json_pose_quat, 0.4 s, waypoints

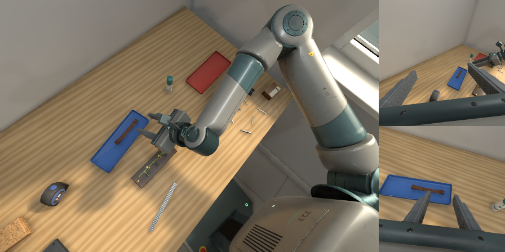R 589 73 101, 67 23 -70, 33 -94 0, 56. L 519 514 291, 65 -69 -31, -63 -72 29, 128. Camera 395 148 705, 15 -30 -94, -63 -76 14
{"right": {"position": [0.589, 0.073, 0.101], "rotation": [0.064, -0.909, -0.155, -0.381], "gripper": 0.056}, "left": {"position": [0.519, 0.514, 0.291], "rotation": [0.315, 0.784, -0.202, 0.496], "gripper": 0.128}}

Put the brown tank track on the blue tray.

{"right": {"position": [0.574, 0.067, 0.139], "rotation": [0.062, -0.910, -0.156, -0.379]}, "left": {"position": [0.519, 0.514, 0.292], "rotation": [0.314, 0.784, -0.202, 0.496]}}
